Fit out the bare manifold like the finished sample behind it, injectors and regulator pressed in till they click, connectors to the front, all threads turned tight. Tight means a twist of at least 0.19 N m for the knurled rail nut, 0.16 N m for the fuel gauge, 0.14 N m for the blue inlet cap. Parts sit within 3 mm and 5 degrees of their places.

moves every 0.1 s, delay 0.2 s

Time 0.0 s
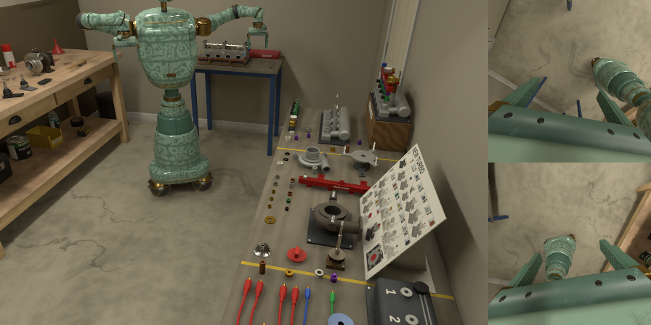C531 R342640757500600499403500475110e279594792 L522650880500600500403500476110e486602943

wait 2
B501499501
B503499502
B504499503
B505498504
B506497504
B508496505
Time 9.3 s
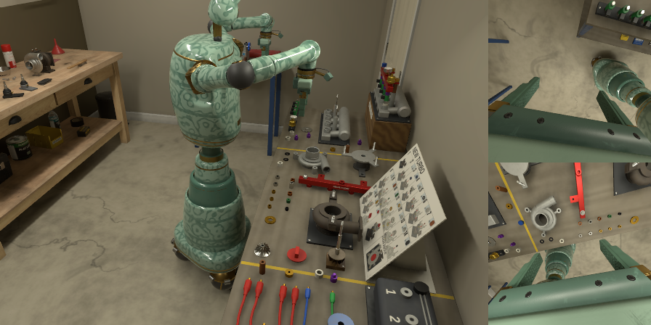C531 R558640587501600500477500403110e498594547 L532650804500600500476500403110e459602801

hold
hold
R497501504499496497460 L503492494500502500460
R494504509499490494460 L507488487500504499460
R490514513499485490460 L513499474500507498460
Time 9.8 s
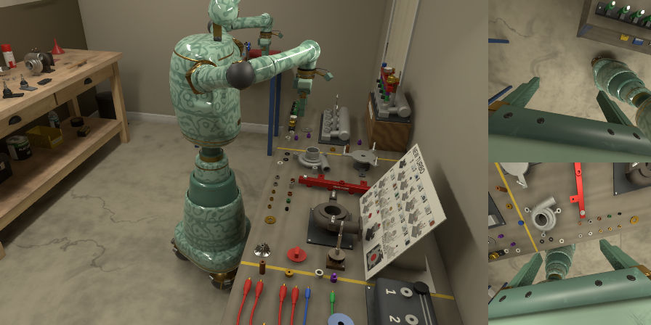C531 R557641588502600499480500402110e497595547 L533649803500600499475500403105e460602801

R486523517499481487460 L518514462499510497466
R485527519500478486500 L521521457499511497500e522515509
R486528520502478486500 L522522458499511497500
R486530521503478487500 L522522458498512497500
R485533520504478487500 L522522457498512497500
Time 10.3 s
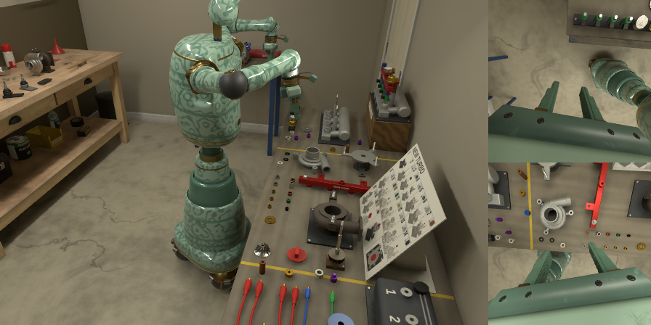C531 R551653597525597503515500401065e490603541 L542655784505600499459501409040e470605804

R486537518505480488500 L521521456498512497500
R487541516505482489500 L519522456498512497500
R489544513505485491500 L517522456498511497500
R492547510504489494500 L516522455498512498500
R495548505502494497500 L515522454498512498500
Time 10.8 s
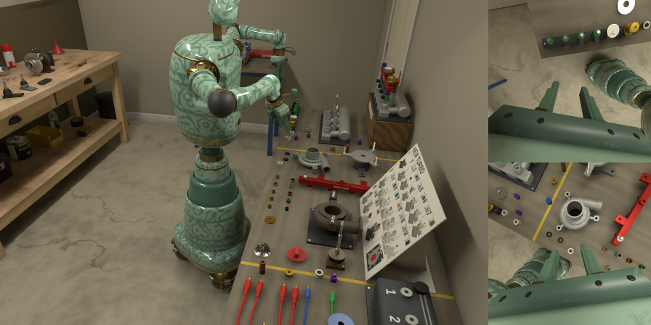C531 R544674607541588523549500413040e480617535 L553668760509599494440500420040e490611806

R498548502501497499500 L514522454497512497500
R499548500 L511522454497512497500
R499547499 L509522454497512498500
R499539499 L507522453497511498500
R500530499 L506522452497511498500
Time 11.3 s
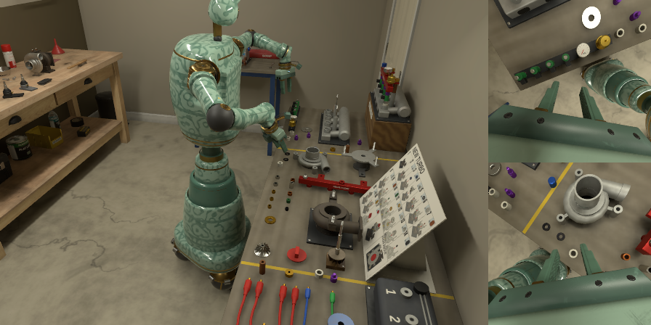C531 R543700609542587527555500416040e481630537 L560680734510599488423500436040e513620801

R500516500 L505521453497512498500e539518476
L504522453498512498500
L504521453497511498500
L503522453497511498500
L503522453497511498500
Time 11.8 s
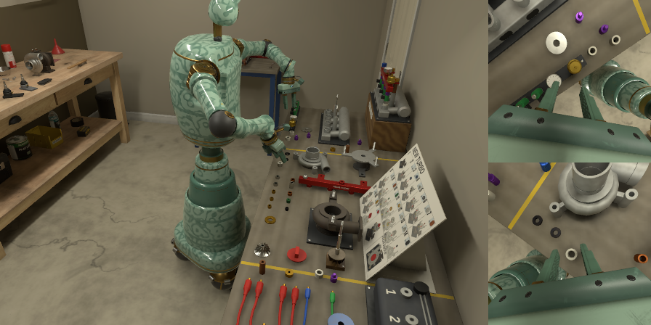C531 R543708608542587527554500416040e482634538 L562692708510598481411500454040e534631787

L503523456497511499500
L502525469498508499500
R499500500 L501524484499504499500
L500515495
hold
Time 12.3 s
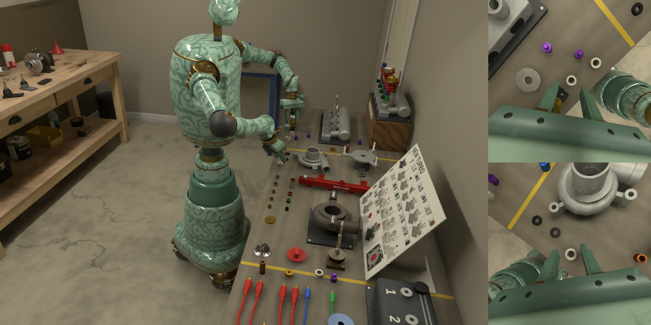C531 R543708608542587527554500416040e482634538 L563705688508597476405500469040e544643773

hold
hold
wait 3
L501499500
hold
hold
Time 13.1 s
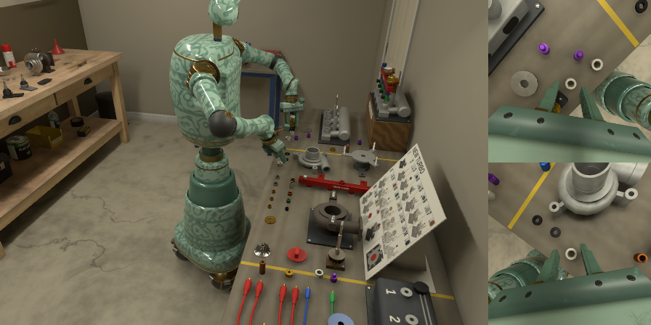C531 R543708608542587527554500416040e482634538 L563706688508597476405500469040e544644773

hold
L498507498
L497515496
L497518496
L499515498
L499509500
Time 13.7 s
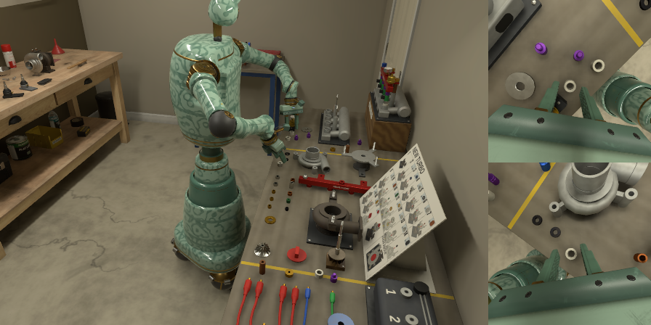C531 R543708608542587527554500416040e482634538 L563711687508597476405500469040e544647771

hold
hold
L500499501500500500460
hold
hold
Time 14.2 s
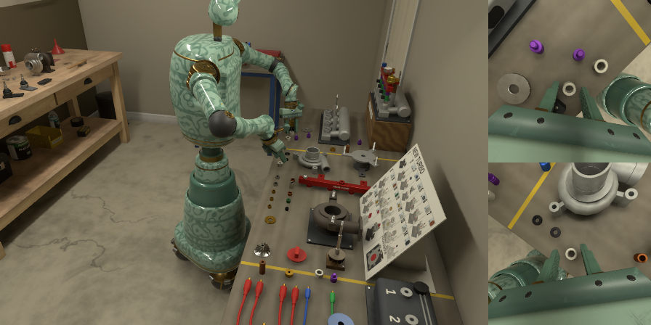C531 R543708608542587527554500416040e482634538 L563714687508597476405500469039e543648771

hold
L500498500
L500486500
L502473502
L512470511500499500500
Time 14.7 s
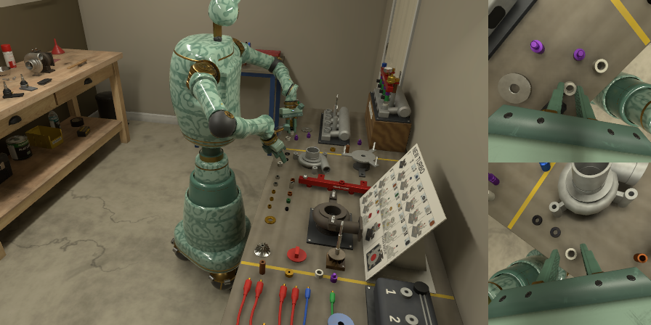C531 R543708608542587527554500416040e482634538 L563711687508597475405500469022e544647771

L524474522500497500500
L533480530500496500500
L536486533500495500500
L538488534500495500500
L538489534500495500500
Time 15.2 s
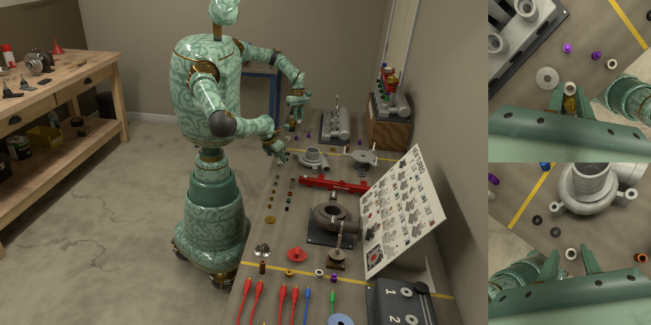C531 R543708608542587527554500416040e482634538 L576699699509597476407500464022e541637779

L537489534500495500500
L537489534500495499500
L537488535501495499500
L537488534501495499500
L537488533500494500500
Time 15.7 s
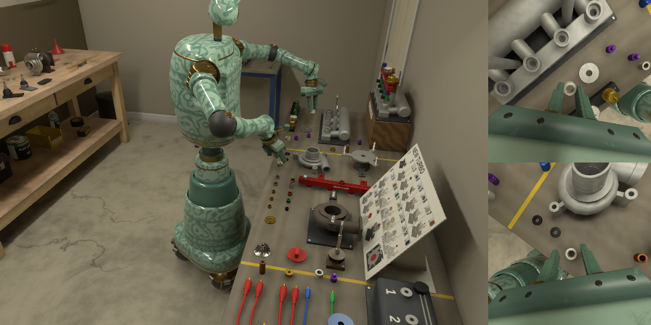C531 R543708608542587527554500416040e482634538 L597692718511597476410500456022e539633782

L538489534500494500500
L537493534501495499500
L534500531501495499500
L523511521
L511520510
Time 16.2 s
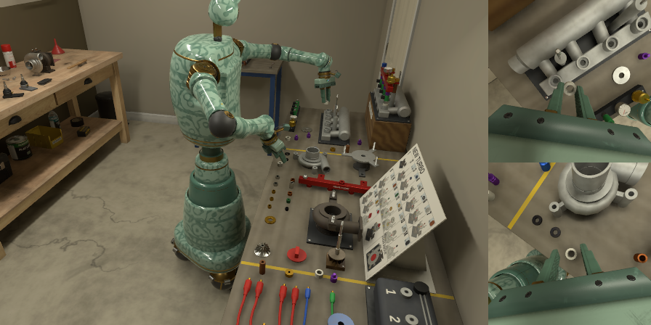C531 R543708608542587527554500416040e482634538 L617689736513597478415499447022e543632778

L503515503
L500505500
L499500500
hold
hold
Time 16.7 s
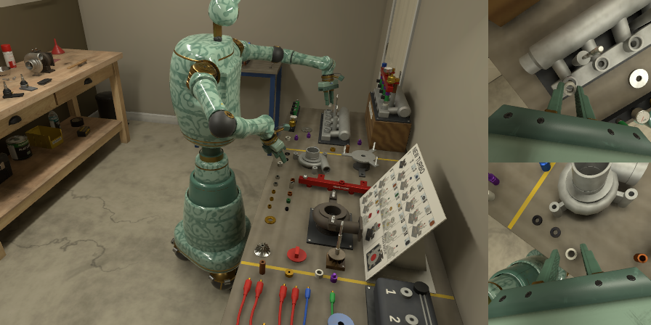C531 R543708608542587527554500416040e482634538 L620694738514597478416500446022e544634776

hold
hold
L499499499
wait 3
L500505498
L500510496
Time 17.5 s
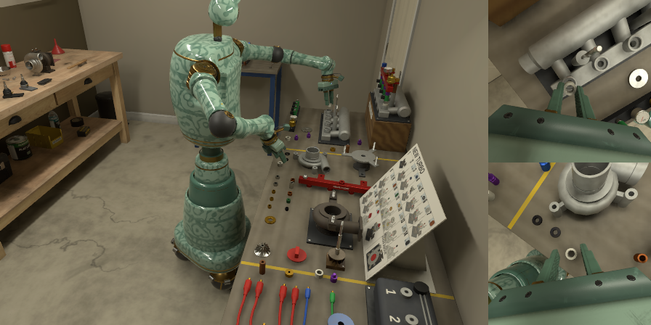C531 R543708608542587527554500416040e482634538 L620694738514597478416500446022e544634776

L500512497
L500511499
L500509500
L500508500
L499505500
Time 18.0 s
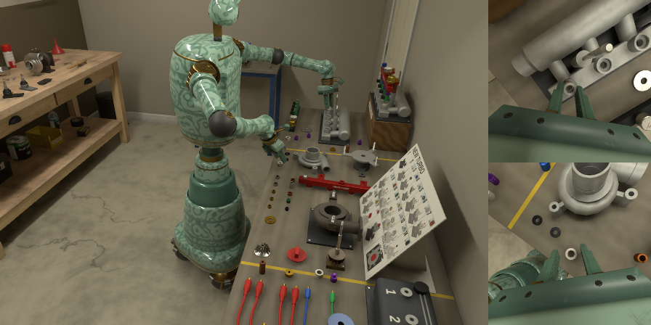C531 R543708608542587527554500416040e482634538 L620700737514597478416500446022e545637775

hold
hold
L500500500
L500500500500499500515
hold
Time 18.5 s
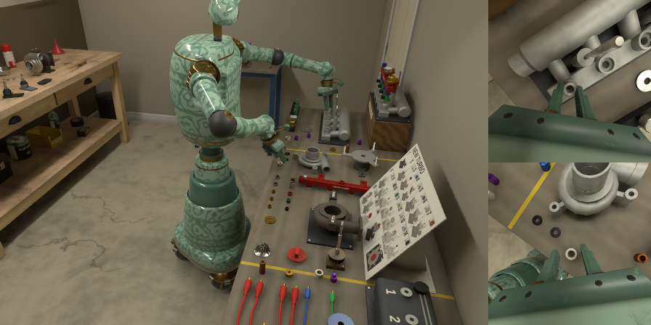C531 R543708608542587527554500416040e482634538 L620701737514597478416500446022e545638774

L500499500
hold
hold
hold
L499498500
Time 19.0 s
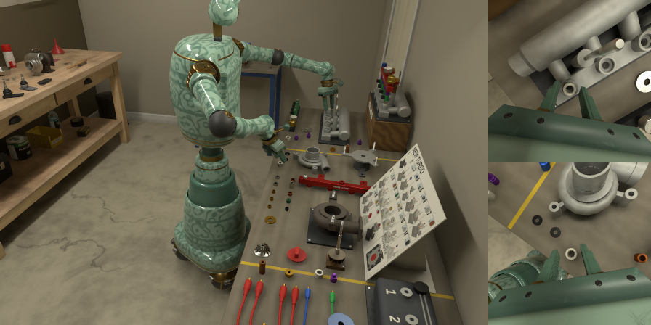C531 R543708608542587527554500416040e482634538 L620701737514597478416500446037e545638774

L495491501500498500500
L489484502500495500500
L478487504500489500500
L468493505499485500500
L463496506499483500500
L462497506500482500500
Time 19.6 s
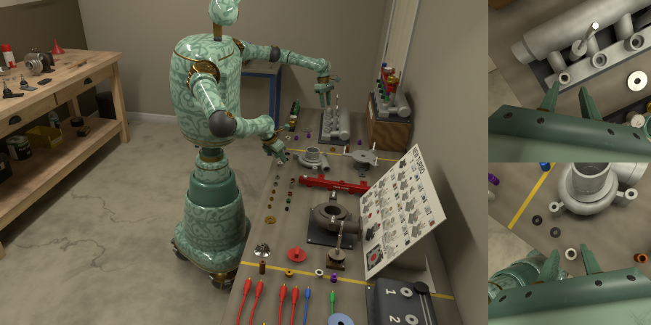C531 R543708608542587527554500416040e482634538 L612696739518597481425500434037e538634783

L462497506500482501500
L463497506499482501500
L463497506499482500500
L463497506500482500500
L463496506500482501500
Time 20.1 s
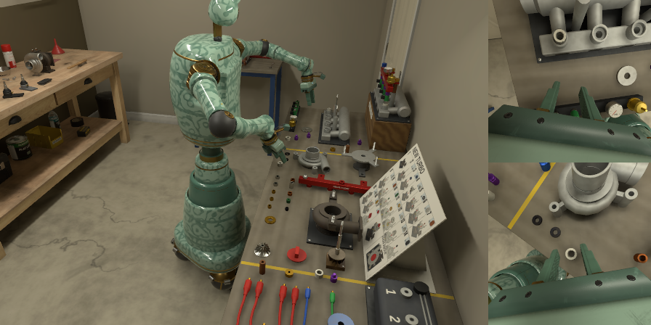C531 R543708608542587527554500416040e482634538 L592695742523596487452500412037e524628795

L465497506500483501500
L472502505500487501500
L480505503500491501500
L489504501500495500500
hold
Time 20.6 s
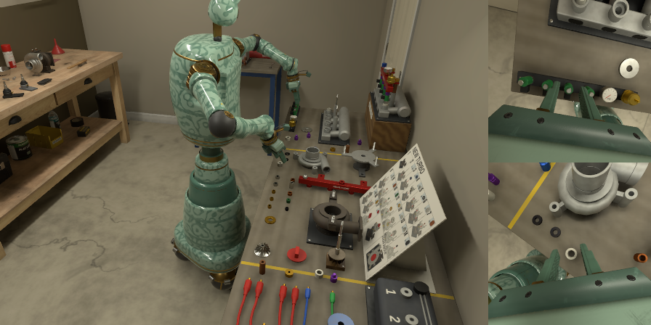C531 R543708608542587527554500416040e482634538 L575695745525597494477500403037e514623801

hold
hold
L500507500
L500515500
L500518500
L500519500
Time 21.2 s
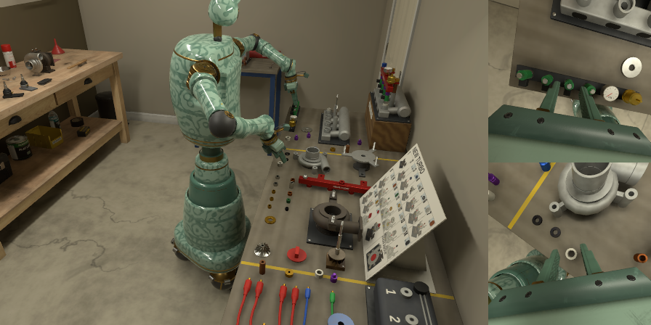C531 R543708608542587527554500416040e482634538 L574697745526597495479500402037e514624801

L500517499
L500515500
L500508500
hold
hold
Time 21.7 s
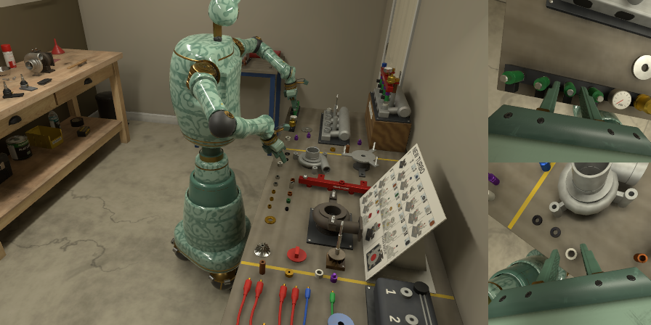C531 R543708608542587527554500416040e482634538 L575707745526597495479500402037e516627799

L500500500499500500463
L500500500
hold
hold
L499498500
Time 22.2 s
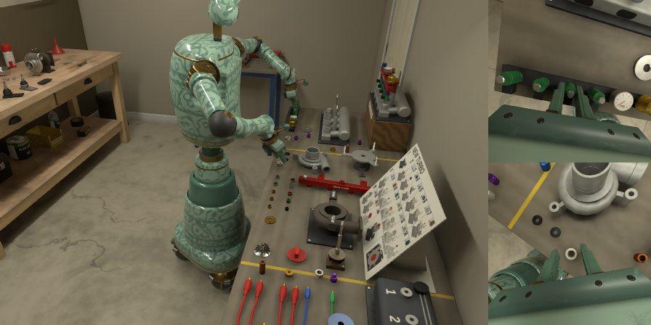C531 R543708608542587527554500416040e482634538 L575707745526596494479499402019e516627799

L500487500
L504476499
L520476496
L538481494e524504488
L547485492
L548485492501500500500
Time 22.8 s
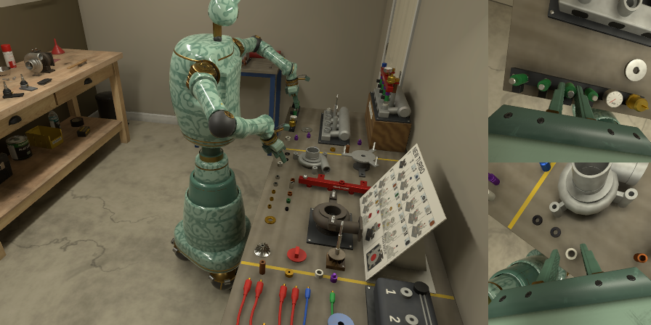C531 R542708608542587527554500416040e482634538 L580698744525597494479499402019e520626798

L546486493
L546485493
L546485492
L545487492
L536493494
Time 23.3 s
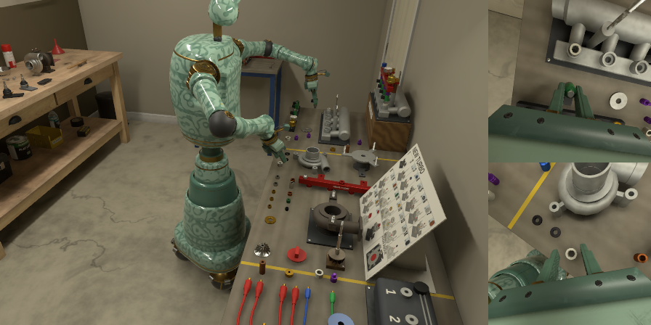C531 R543708608542587527554500416040e482634538 L606690740524597494478500402019e537630786

L524499497
L512501499
hold
hold
hold
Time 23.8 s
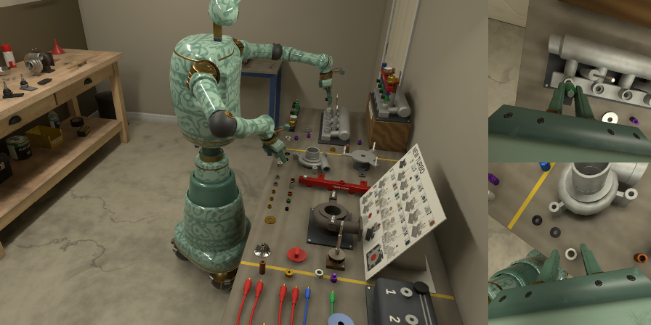C531 R543708608542587527554500416040e482634538 L620688737525597494478500402019e544631778

hold
L500506500500498500500
L500513500500497500500
L500516500
L500517500
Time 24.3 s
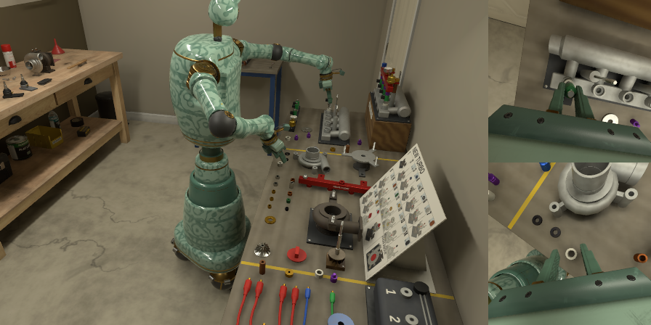C531 R543708608542587527554500416040e482634538 L621691737525597495481500402019e544632777

L500516500
L501515499
L501517499
R503501500500500500500 L502515499
L501511499
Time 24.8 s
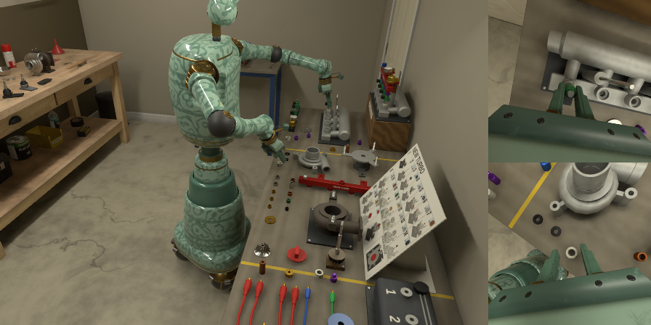C531 R542708608542587527554500416040e482634538 L620695737526596495481500402019e544634777

L501506499
L500501499
L500497499
R500499500 L500496499
hold
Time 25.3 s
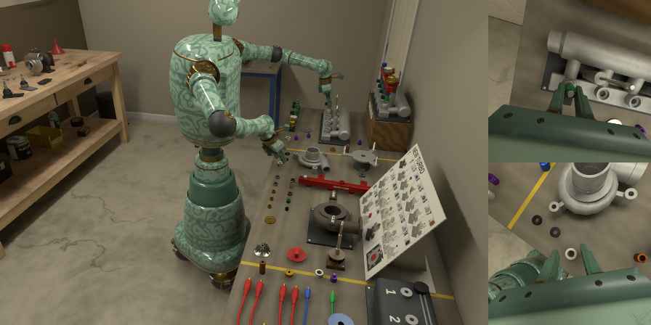C531 R543708608542587527554500416040e481634538 L620695737526596495481500402019e544634777

hold
hold
R499509500 L500496499500500500514
R498517499
R498513499
hold
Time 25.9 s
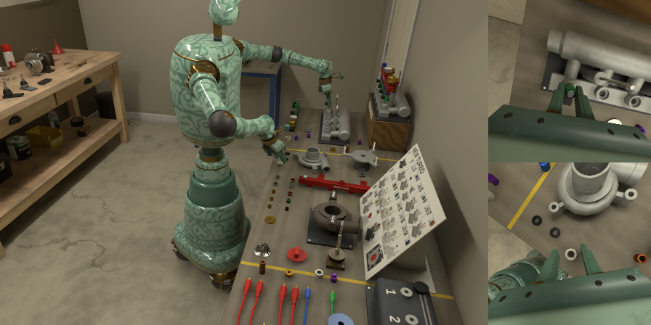C531 R543710608542587527554500416040e482636538 L621694737526596495481500402033e544634777

R500500500
R500500500500501500460
hold
hold
hold
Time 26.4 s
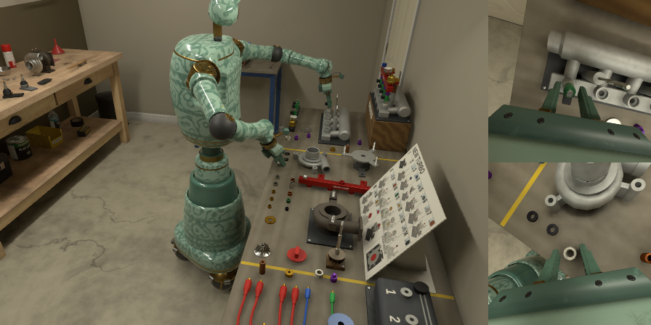C531 R542713608542587527554500416023e482637538 L620694737526596495481500402033e544634777

R500497500 L499497500500500500503
R500485500 L498486500
R501472501 L493477499
R506464507e508481499 L475483497
R514463515500501500500 L457495496500501500500
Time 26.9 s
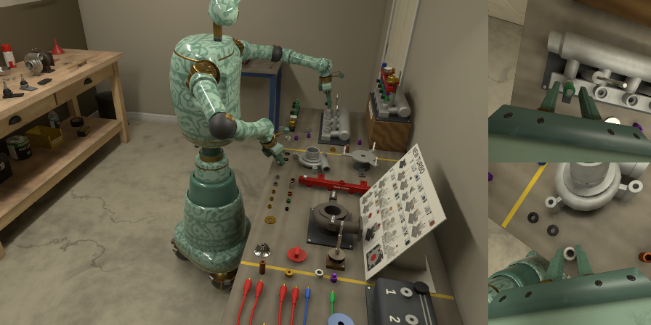C531 R543708608542587527554500416023e481634538 L620690737526596495481500402036e543632779

R524474526500503500500 L449502496
R531488534500504500500 L448504496500501501497
R535494537500504499500 L448505495
R536494537500504499500 L448504495
R534494537500504499500 L447504495499501501500
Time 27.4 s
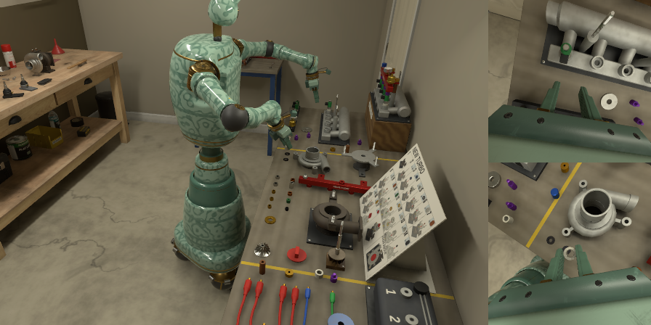C531 R554695621543587525550500413023e500631546 L597688735526596495480501402033e530629791

R534494538500504499500 L450505495499501501503
R535494537500504500500 L464512496
R535494537500504500500 L479518498500501501500
R535495537500504499500 L490514499
R535495537500504499500e526492543
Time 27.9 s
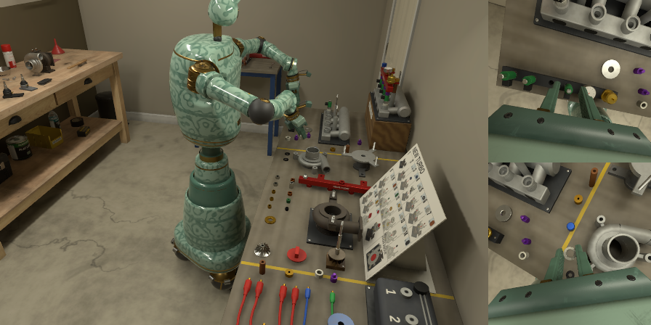C531 R573692641545587521543500410023e521631567 L573693733526596494479500402036e521627797

R535494536500504499500e523490545
R535494536500504499500
R535494537500504499500
R535495537500504499500
R535499535500504499500
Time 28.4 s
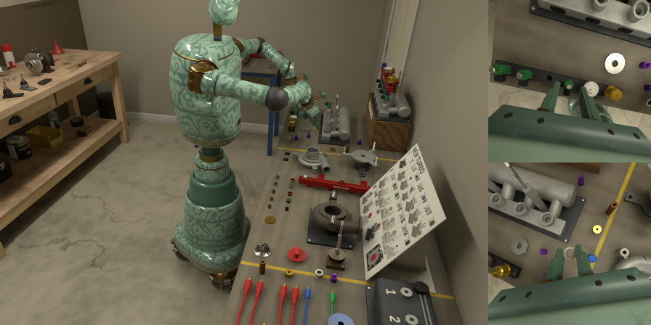C531 R592690661546587518536500407023e533628592 L572695733525597494479500402036e521627797

R532505532501503499500
R521515522501502499500
R510521509500501499500
R503516501
hold
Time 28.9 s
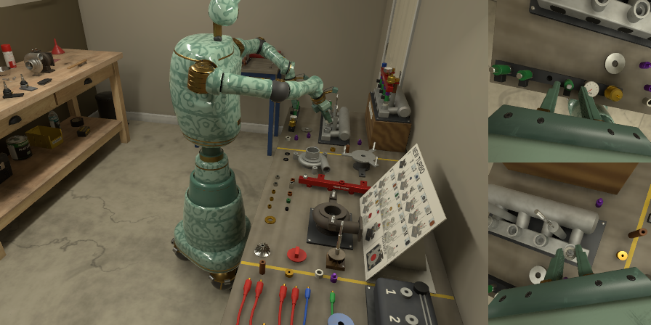C531 R607693678547587516531500405023e534633616 L572695733525597494479500402036e521627797

hold
hold
R500504499
R500509499
R500511500
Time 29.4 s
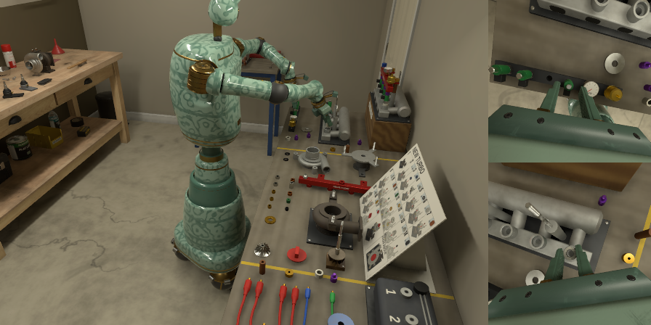C531 R608697677548587515531500405023e534634617 L572695733525597494479500402036e521627797

R500509500
R500505500
hold
hold
hold
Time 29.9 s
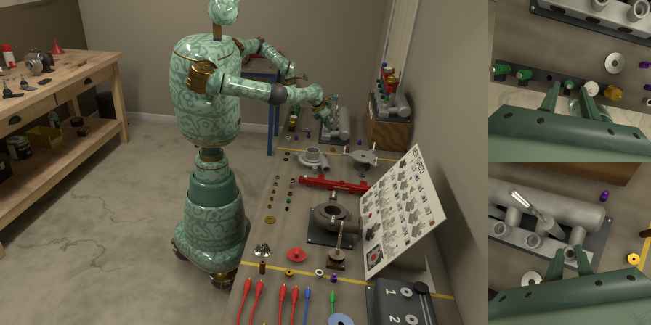C531 R608700677547587515531500405023e533636618 L572695733525597494479500402036e521627797

R500500499500500499514 L500507500
L500515500
L500519500
R500499501 L500518500
L499517500
L499515500
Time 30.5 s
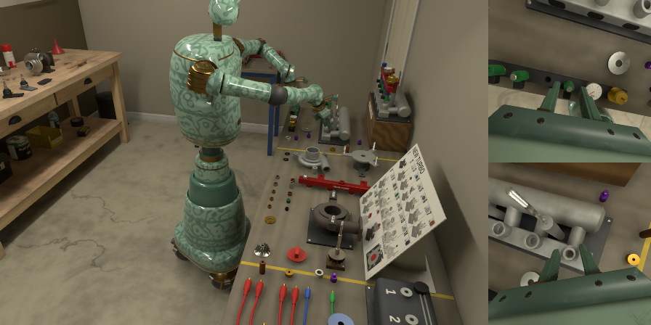C531 R608701677548586515531500405037e533636617 L572702733525597494479500402036e522630796

L499509499
hold
L500499500
L500499500500500500463
hold
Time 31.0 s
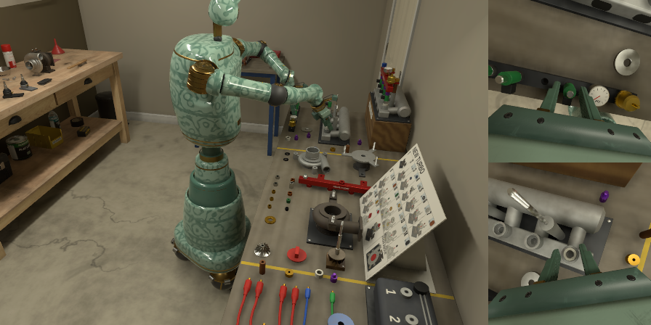C531 R608700677548586515531500405037e533636618 L572707733525597494479500402036e522631795

hold
hold
R499497500500500500497 L499497500
R499485499 L499484500
R499474496500501500500 L501471498
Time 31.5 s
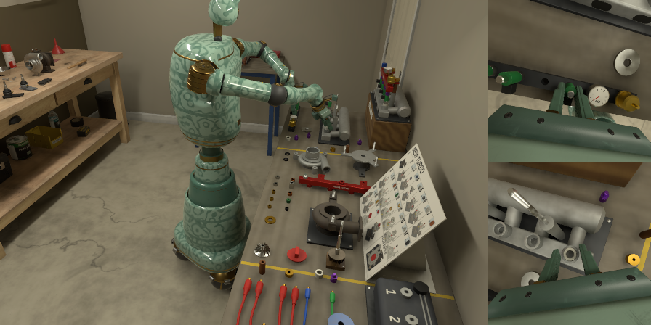C531 R608700677548586515531500405036e533636617 L572707733525597494479500402019e522631795

R493474482500504500500e504486473 L507466488e510491496
R486481466500507500500 L515467476
R483491455500509499500 L522476464
R481498450500509499500 L526485457
R480500450500510500500 L527489455
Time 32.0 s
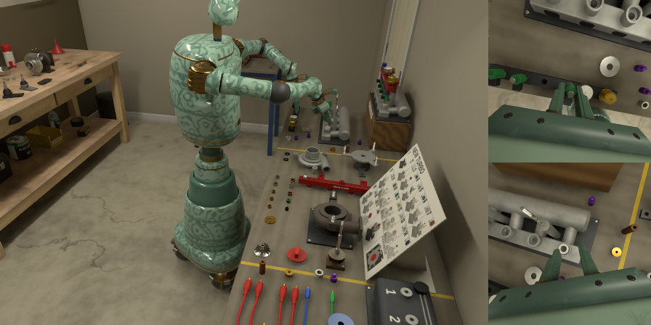C531 R604690668550586512523500403034e534629601 L576692726525597494479500402019e531629791

R479501450500510500500e487498454 L527489455
R479501449500510500500 L527489455
R479501449500510500500 L528488455
R480501449500510499500 L528488455
R479501449500510499500 L527490456
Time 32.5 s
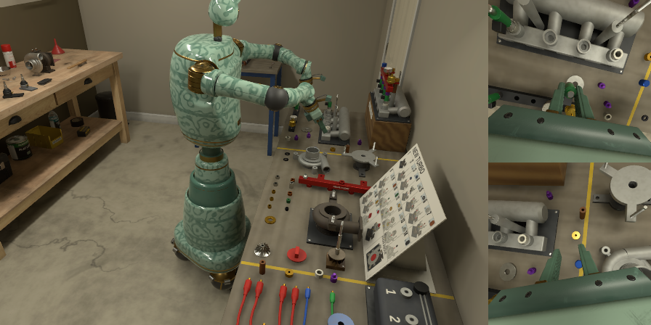C531 R593690641552585503506500400034e527627576 L591686701524597495479500402019e550632769

R479501449500510500500 L527493456
R479501450499510500500 L526498459
R480501450499511500500e472500468 L518511472
R480500450500511499500 L508521487
R479500450500510499500 L502517497
